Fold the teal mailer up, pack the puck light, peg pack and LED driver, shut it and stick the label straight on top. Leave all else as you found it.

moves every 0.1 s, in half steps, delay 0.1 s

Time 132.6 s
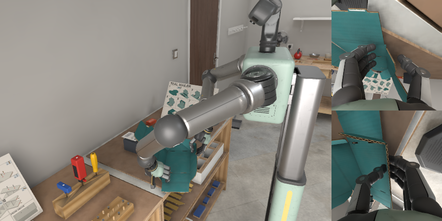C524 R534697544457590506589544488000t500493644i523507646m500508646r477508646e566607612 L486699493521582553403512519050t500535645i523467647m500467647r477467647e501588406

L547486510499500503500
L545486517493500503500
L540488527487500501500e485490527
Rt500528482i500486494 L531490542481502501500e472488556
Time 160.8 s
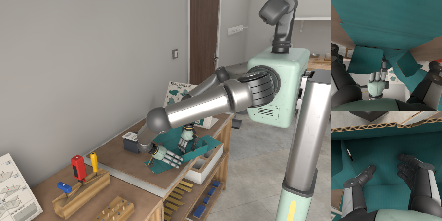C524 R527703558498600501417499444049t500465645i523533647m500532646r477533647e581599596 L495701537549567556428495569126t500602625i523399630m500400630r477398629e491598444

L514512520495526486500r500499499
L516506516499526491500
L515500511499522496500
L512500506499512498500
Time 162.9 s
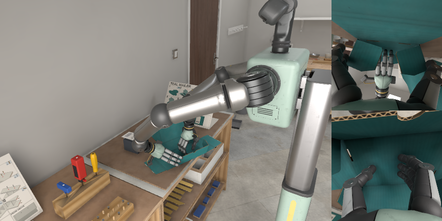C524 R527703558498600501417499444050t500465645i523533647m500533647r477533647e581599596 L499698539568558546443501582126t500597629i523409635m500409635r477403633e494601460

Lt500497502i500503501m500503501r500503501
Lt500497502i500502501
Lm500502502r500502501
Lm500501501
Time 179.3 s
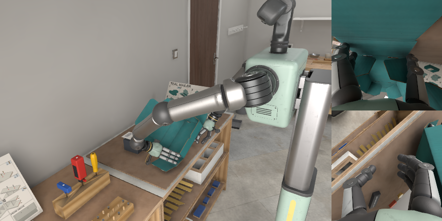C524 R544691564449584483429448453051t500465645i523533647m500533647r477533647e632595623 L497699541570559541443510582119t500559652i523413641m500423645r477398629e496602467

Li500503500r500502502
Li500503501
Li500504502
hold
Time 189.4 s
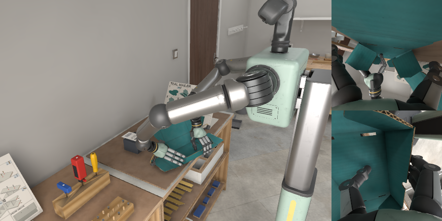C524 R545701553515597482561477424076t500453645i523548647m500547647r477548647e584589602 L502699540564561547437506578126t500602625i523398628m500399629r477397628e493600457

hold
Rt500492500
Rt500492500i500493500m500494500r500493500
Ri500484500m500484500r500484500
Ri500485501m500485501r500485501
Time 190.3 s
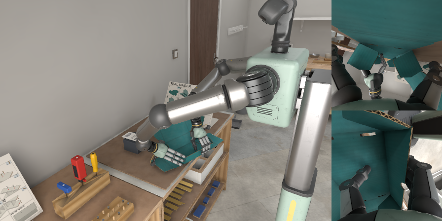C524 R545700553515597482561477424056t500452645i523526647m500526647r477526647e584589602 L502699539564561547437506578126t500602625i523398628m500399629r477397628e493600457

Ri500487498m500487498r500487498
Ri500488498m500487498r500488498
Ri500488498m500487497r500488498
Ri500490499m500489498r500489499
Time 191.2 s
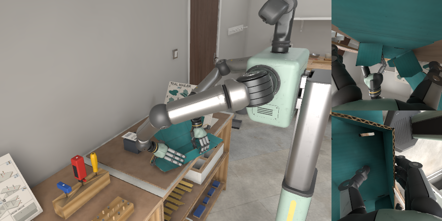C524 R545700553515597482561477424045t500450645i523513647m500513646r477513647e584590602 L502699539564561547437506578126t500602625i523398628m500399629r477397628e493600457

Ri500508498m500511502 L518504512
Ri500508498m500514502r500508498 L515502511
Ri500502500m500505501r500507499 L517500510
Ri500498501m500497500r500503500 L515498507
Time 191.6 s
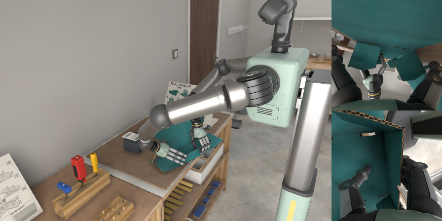C524 R545700553515597482561477424053t500452645i523521646m500523647r477521646e584589602 L505700542564561547437506578126t500602625i523398628m500399629r477397628e493601458

Ri500493502m500493499r500498502 L512498506
Rm500494499r500495501 L512498506
Ri500492501m500496499r500494501
Ri500489499m500493499 L504498502
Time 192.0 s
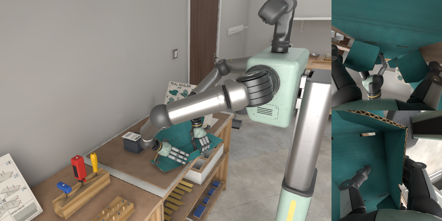C524 R545700553515597482561477424051t500452645i523520648m500521647r477522647e584589602 L508700544564561547437506578126t500602625i523398628m500399629r477397628e493601458

Ri500489497m500492498r500496500
Ri500492496m500491499r500496500
hold
hold
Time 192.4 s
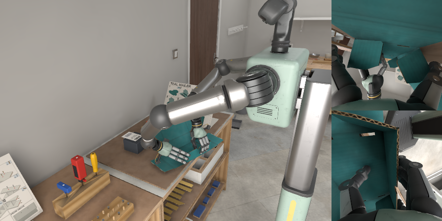C524 R545700553515597482560477424046t500451645i523514647m500515646r477517647e584590602 L508699544564561547437506578126t500603625i523398628m500399629r477397628e493601458

L501500502
hold
L501500502
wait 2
R503512500 L503502500497502500500
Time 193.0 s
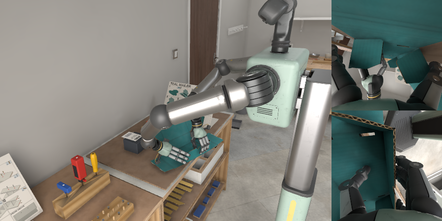C524 R545700553515597482561477424045t500451645i523513646m500513647r477516647e584590602 L508700544564561547437506578126t500602625i523398628m500399629r477397628e493601458

R503514500 L502502503
L502502503499504498500
R504516499 L504502502498504497500
L503502500
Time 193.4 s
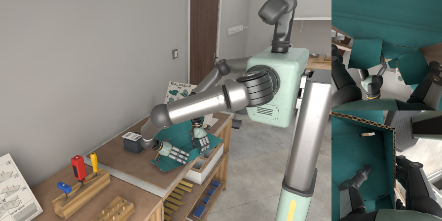C524 R545701553514597482561477424044t500451645i523513646m500513647r477516647e584590602 L508700544565561545438508578126t500603625i523398628m500399629r477397628e494601460

hold
hold
hold
Lt500492508i500511509m500510508r500510508
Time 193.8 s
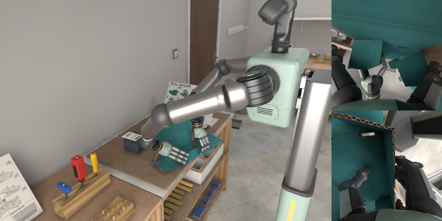C524 R545701553514597483561478424044t500451645i523513646m500513646r477516647e584590602 L508700544566561544439509579126t500603625i523398628m500399629r477397628e494601461

Lt500491509i500515511
Lt500487512i500515511m500510508
Lt500485512i500515509m500507505
Lt500485512
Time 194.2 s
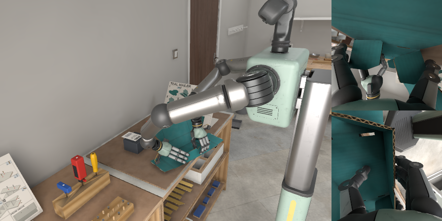C524 R545701553514597483561478424044t500451645i523513646m500513646r477516647e584590602 L508700544566561544439509579126t500595632i523411639m500408637r477406636e494601461

Lt500484511r500502502
Lt500483511r500503503
Lt500484508m500502501
Lt500492503i500501501m500502502r500505503
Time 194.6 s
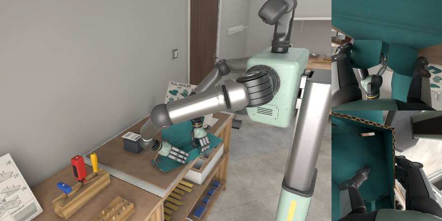C524 R545701553514597483561478424044t500451645i523513646m500513646r477516647e584590602 L507700544565561545438508578126t500582642i523419643m500411639r477406636e494601461

Ri500509501m500509500r500502500 Lt500506496i500502502m500503503r500506504
Ri500512501m500510499 Lt500515490i500504503m500504504r500506504
Ri500512501 Lt500516488i500503502r500506503
Ri500503500m500503500 Lt500515487i500501500m500505502r500503501
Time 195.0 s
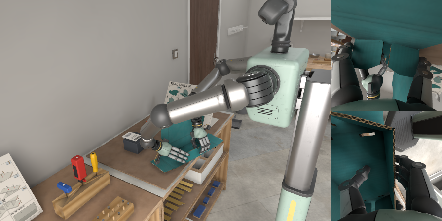C524 R545701553514597483561478424050t500451645i523520647m500519646r477517647e584590602 L508700544566561544439509579126t500587639i523420645m500411640r477409638e494601461

Ri500497500m500498501 Lt500500501i500499499m500494496r500497498
Ri500495500 Lt500496504i500497497r500493495
Ri500496500 Lt500490508i500497497m500494495r500492495
Rm500498500 Lt500483511m500494495r500494496
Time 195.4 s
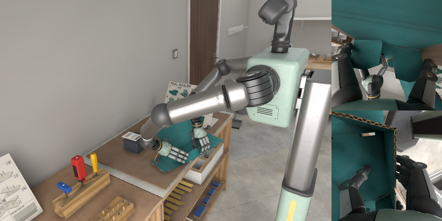C524 R545701553514597483561478424050t500451645i523520647m500519647r477518647e584590602 L508700544566561544439509579126t500594634i523418643m500406636r477406635e494601461

Lt500480512i500500499m500494495r500499500
Lt500480511i500501502r500504503
hold
Lt500513491i500502502r500501501
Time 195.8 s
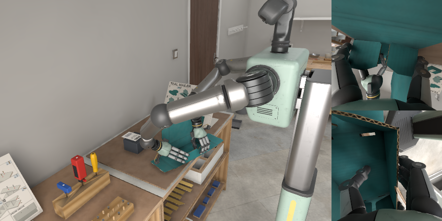C524 R545701553514597483561478424049t500451645i523518647m500518647r477518647e584590602 L507700544565561545438508578126t500579644i523417642m500402633r477403634e494601461

Lt500517488r500501500
Lt500517488i500505502
Lt500517486i500506502r500501500
Li500507503
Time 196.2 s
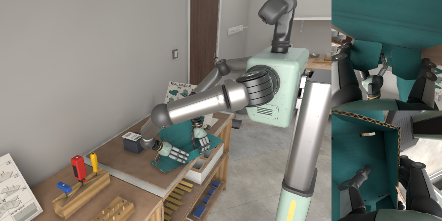C524 R545701553514597483561478424049t500451645i523518647m500518647r477518647e584590602 L508700544566561544439509579126t500593634i523419643m500401633r477404634e494601461

Lt500502499i500507503
Lt500493507
Lt500489509i500507503
Lt500481514i500507504
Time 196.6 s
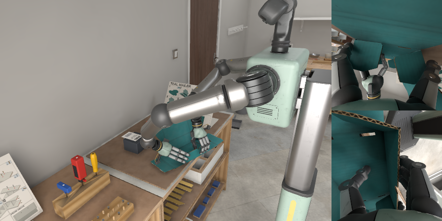C524 R545701553514597483561478424049t500452645i523518647m500518647r477518647e584590602 L508700544566561544439509579126t500598630i523419643m500401633r477403633e494601461

L502500503t500479513
hold
Li500508504
hold
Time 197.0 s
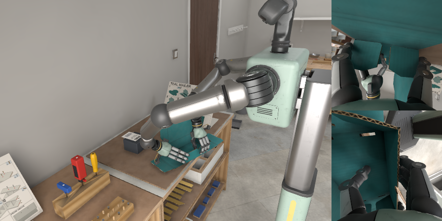C524 R545701553514597483561478424049t500451645i523518647m500518647r477518647e584590602 L508700544565561544439509578126t500582642i523419644m500401633r477403633e494601461

Li500509504r500501500
hold
hold
L504500502
hold
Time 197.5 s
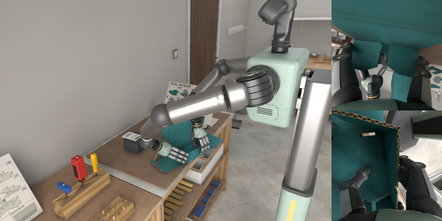C524 R545701553514597483561478424049t500452645i523518647m500518647r477518647e584590602 L508700544566561544439509579126t500580643i523420644m500401633r477404633e494601461

L503498500
L502498499
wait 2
Lt500502499i500504501m500500499r500505505
Lm500507505r500508507
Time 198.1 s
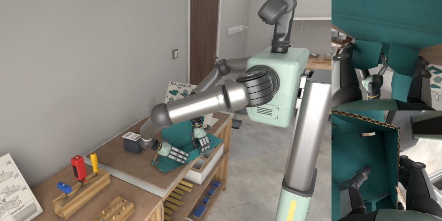C524 R545701553514597483561478424049t500452645i523518647m500518647r477518647e584590602 L508700544566561544439509579126t500580643i523421645m500401633r477404633e494601461

Lm500506505r500508506
Li500503501m500502502r500512508
Lt500499501m500495496r500509506
Li500503501m500495496r501507504
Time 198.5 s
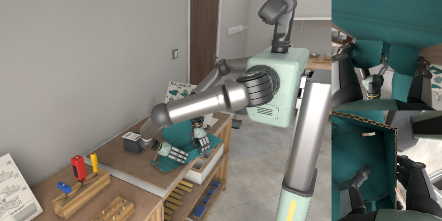C524 R545701553514597483561478424049t500451645i523518647m500518647r477518647e584590602 L508700543566561544440509579126t500582642i523422645m500408638r477410639e494601461

Lt500498501i499503501m500502501r501504502
hold
hold
hold
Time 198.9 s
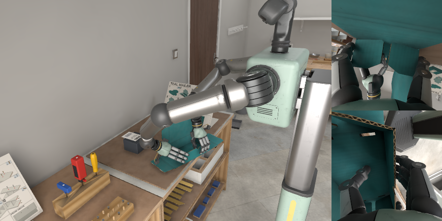C524 R545701553514597483561478424049t500452645i523518647m500518647r477518647e584590602 L508700543566561543440509579126t500582642i523423645m500409638r477411639e494601461

hold
Li500508502m500507504r500512506
Lt500501500
Lm500506503
Lt500499501r500509505
Li500505502r500507504
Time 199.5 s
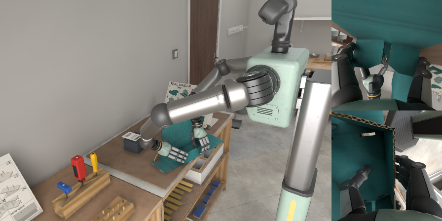C524 R545701553514597483561478424049t500451645i523518647m500518647r477518647e584590602 L508700543566561543440510579126t500584641i523425645m500415642r477415641e494601461

Lm500502501r501507504
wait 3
R503510498
R505506497 L501504502
R507502495
R508496494 L502504499
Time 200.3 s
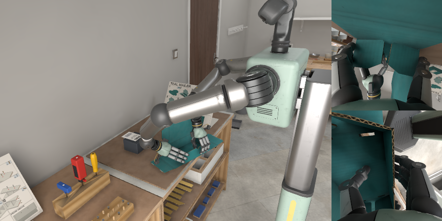C524 R545700553515597482561477424050t500450645i523518647m500518647r477518647e584590602 L508700543567561543440510579126t500584641i523425645m500416642r477414641e494601461

R509492491
R509488491
R510482490
R509482491
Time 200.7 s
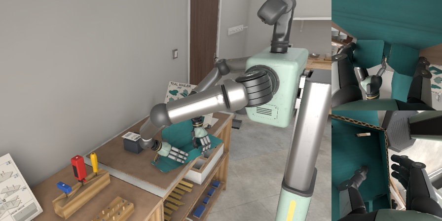C524 R547698551516597480561475425055t500445645i523518647m500518647r477518647e584589603 L508700543567561543440510579126t500584641i523425645m500416642r477414641e494601461

R507490495
R504496499
hold
hold
hold
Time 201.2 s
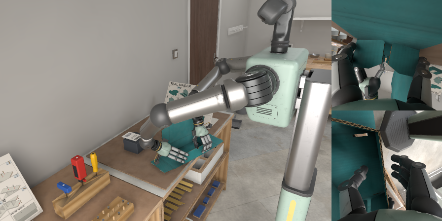C524 R548697550516597480561474425055t500445645i523518647m500518647r477518647e585588603 L508700543567561543440510579126t500584641i523425645m500416642r477414641e494601461

hold
R503500500
R504500502
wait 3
R509468499t500521500i500515500m500515500r500515500e500474507
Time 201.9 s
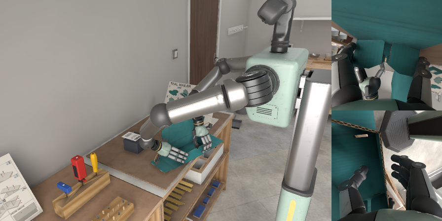C524 R548697550516597480561474425055t500445645i523518647m500518647r477518647e585588604 L508700543567561543440510579126t500584641i523425645m500416642r477414641e494601461

R520438501
R534428510498502501500 L503504500
R547436521496508501500
R554454535483528504500e598474566
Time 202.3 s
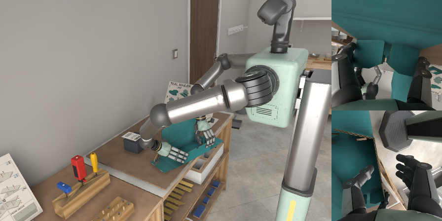C524 R552686551516597480560474424051t500462646i523531647m500531647r477531647e589581608 L508700543567561543440510579126t500584641i523426645m500416642r477414641e494601461

R559474546469550507500e654498580
R564484553461560510500e693516572 Lm500501500
R565490554461562510500e702518546 Lt500499501
R565494557461562510500
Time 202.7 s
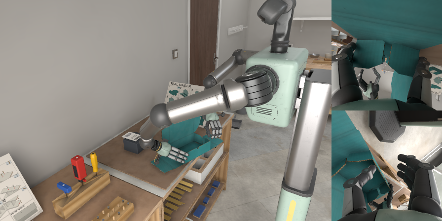C524 R564679559501591459536461415050t500465645i523533647m500533647r477533647e620579624 L508700543567561543439510579126t500584641i523426645m500417642r477414641e494601461

R568500558459566512500 Lt500499500m500499500
R568512562458572513500 Lt500499501
R569528566458572513500
R566542566458568513500
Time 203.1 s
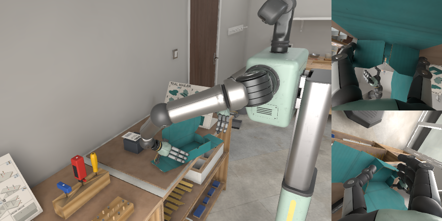C524 R578679572466573441498437423050t500465645i523533647m500533647r477533647e664582623 L508700543567561543440510579126t500585641i523426646m500416642r477415641e494601461

R562552564459568512500
R555560557462564512500
R546572544466558511500
R537584532470554509500
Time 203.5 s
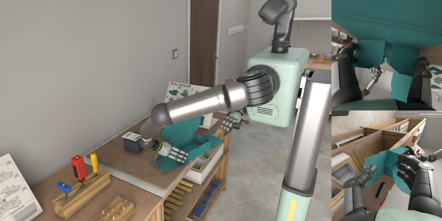C524 R590689586432551448473416454050t500465645i523533647m500533647r477533647e679584617 L508700543567561543440510579126t500585640i523427646m500416642r477415642e494601461

R527590520471550508500e460612484
R518592512473546510500
R506586501483530507500
R495582493
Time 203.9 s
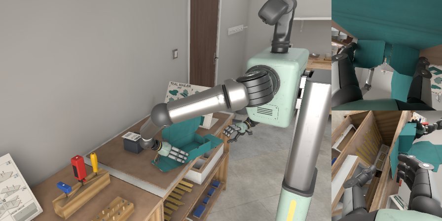C524 R596707594413536467467407485050t500465645i523533647m500533647r477533647e673605613 L508700543567561543440510579126t500585640i523427646m500416642r477415642e494601461

R484576494
R483568493
R488540494
hold
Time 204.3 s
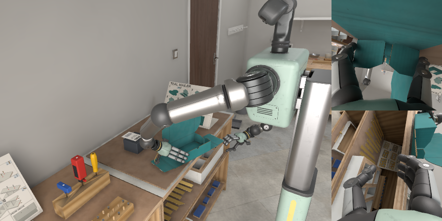C524 R594724593411534470468406489050t500465645i523533647m500533647r477533647e667624603 L508700543567561543440510579126t500585640i523427646m500416642r477415642e494601461

R500502500
hold
hold
hold
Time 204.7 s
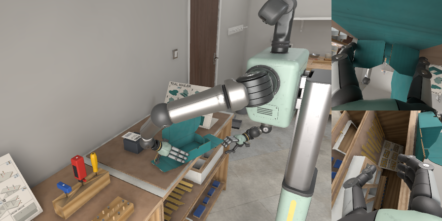C524 R594726593411534470467406489050t500465645i523533647m500533647r477533647e667625602 L508700543567561543440510579126t500585640i523427646m500416642r477415642e494601461

R500498497
R491498491
R476500483
R465498478
R464494477
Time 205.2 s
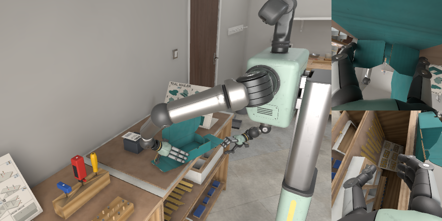C524 R591726592411534470467406489050t500465645i523533647m500533647r477533647e666625603 L508700543567561543440510579126t500585640i523427646m500416642r477415642e494601461

R472482481e484488516
R484468487
R492456496
R493448497500496497500
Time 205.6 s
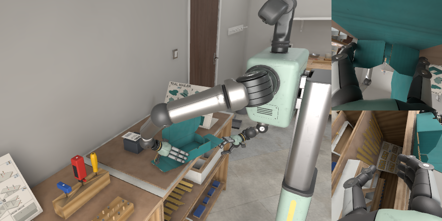C524 R585722588411534471467406489050t500465645i523533647m500533647r477533647e664622606 L508700543567561543440510579126t500585640i523427646m500416642r477415641e494601461

R491444501502494496500
R490444500501494494500 Lm500501500
R487446499504494492500 Li500504501
R484446499508494490500
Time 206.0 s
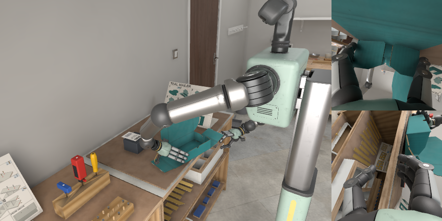C524 R584711588413537468465407487049t500465645i523533647m500533647r477533647e667610613 L508700543566561543439510579126t500586640i523427646m500416642r477413640e494601461

R480448497510494486500 Lt500498501i500504501
R477450494510494486500
R471450494510492486500 Lr499510505
R470454492509490489500
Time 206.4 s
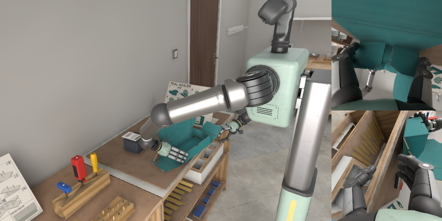C524 R579700588418547468457412480049t500465645i523533647m500533647r477533647e671596617 L508700543567561543440510579126t500587639i523432647m500417642r477413640e494601461

R475462493509492491500e499470508
R489482495
R496494498
hold
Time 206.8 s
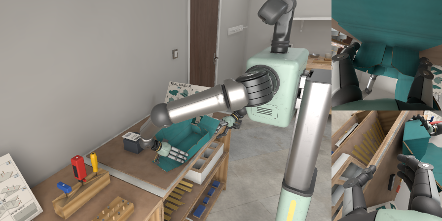C524 R575693587423554467453416473050t500465645i523532647m500533647r477533647e672590619 L508700543567561543440510579126t500588639i523432647m500417642r477412640e494601461

Ri500502500
R506508501498502501500
R516526506493506505500
R524538510491508509500i500502500
